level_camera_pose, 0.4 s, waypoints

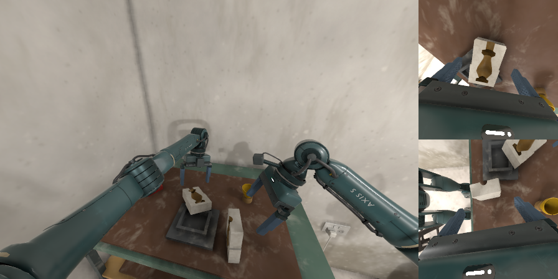R 133 344 282, -47 88 2, 4 0 100, 110. L -63 428 497, -9 95 -31, 90 21 39, 110. Base. Camera 539, 0 41 91, 100 0 0
R533586320453588502504500600110 L484607374491595469590521539110 B500500500

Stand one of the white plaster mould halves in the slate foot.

L483612372492595470590519539102
